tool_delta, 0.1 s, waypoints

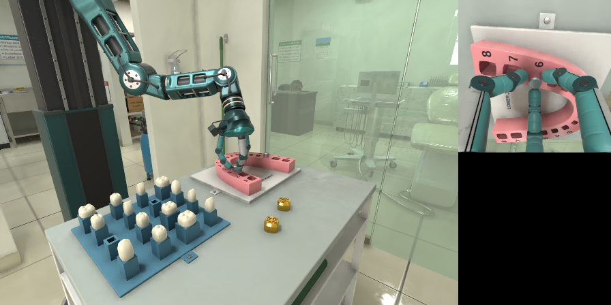R 15 258 650, -1 100 0, -34 -1 94, 23, tips 0 -20 153, 17 10 152, -17 10 152. Base. Camera 321, -1 32 95, 100 2 0

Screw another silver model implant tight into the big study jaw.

R500500500501499427493t500506500i496498500m503498501 B500500500
